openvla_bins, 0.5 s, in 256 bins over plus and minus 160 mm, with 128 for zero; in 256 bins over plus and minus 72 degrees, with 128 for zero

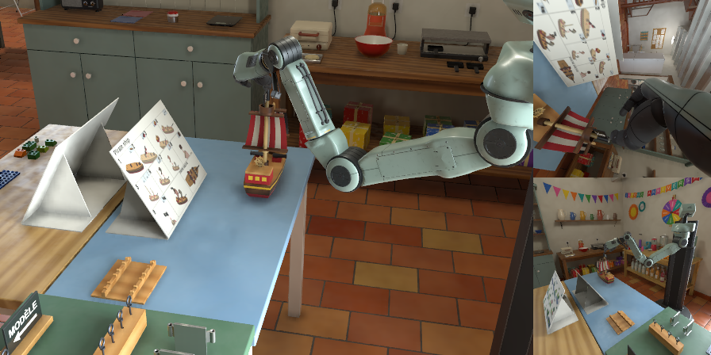R -29 -273 1817, 20 22 95, -95 -19 24, 21, tips 19 28 149, 20 84 150, 8 52 89, -13 48 80. Base. Camera 963, 1 -89 -45

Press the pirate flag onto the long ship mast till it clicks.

124 132 110 128 128 128 46 128 128 128 128 128 128 128 128 128 128 128 128 128 128 128
